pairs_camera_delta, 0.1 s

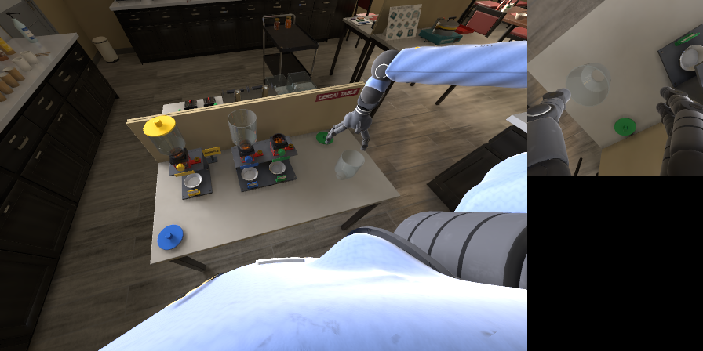R 410 -164 879, 0 55 83, -94 -29 20, 151, tips 0 -88 177, 15 86 178, -15 86 178. Base. Head -15 56. Camera 930, -1 -56 -83

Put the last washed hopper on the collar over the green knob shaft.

position x=+44 y=+17 z=+23 rotation rx=+0.2 ry=+0.3 rz=-0.1 grip=-1 thumb thumb_x=+0 thumb_y=+0 thumb_z=+0 index index_x=+0 index_y=+0 index_z=+0 middle middle_x=+0 middle_y=+0 middle_z=+0 | base forward=+0 left=+0 turn_left=+0.0
